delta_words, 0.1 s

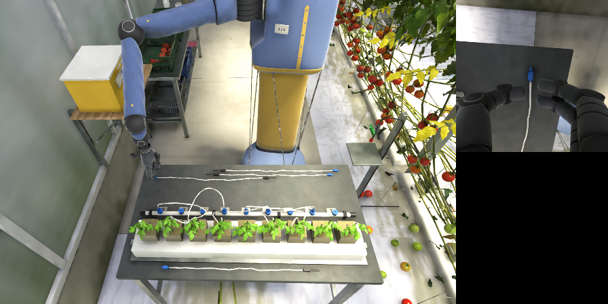R -442 1219 899, 0 100 0, 2 0 100, 17, tips 0 -21 159, 15 19 160, -15 19 160. Base. Camera 2056, -3 77 64, 100 4 0

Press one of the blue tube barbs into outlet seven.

R right 0 open 1t500500500i500500500m500500500
